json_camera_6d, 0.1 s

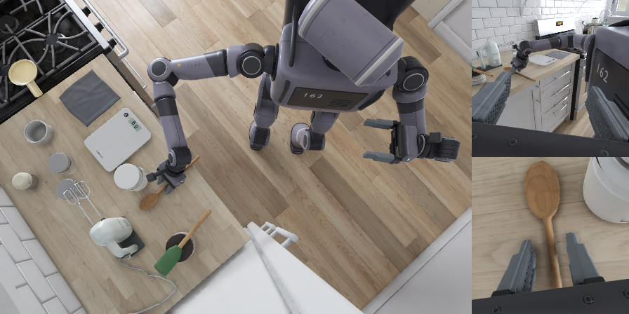R -267 109 1049, -42 53 74, -68 -72 13, 40. L 386 -54 805, -98 -16 10, 18 -92 36, 94. Camera 1076, 0 -18 -98
{"right": {"position": [-0.267, 0.109, 1.049], "rotation": [-0.601, 0.447, -0.663, -0.680, -0.721, 0.131], "gripper": 0.040}, "left": {"position": [0.386, -0.054, 0.805], "rotation": [-0.033, -0.369, -0.929, 0.180, -0.916, 0.357], "gripper": 0.094}}

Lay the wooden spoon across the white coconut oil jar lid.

{"right": {"position": [-0.268, 0.110, 1.054], "rotation": [-0.600, 0.447, -0.663, -0.681, -0.721, 0.130], "gripper": 0.040}, "left": {"position": [0.386, -0.054, 0.805], "rotation": [-0.033, -0.369, -0.929, 0.180, -0.916, 0.357], "gripper": 0.094}}
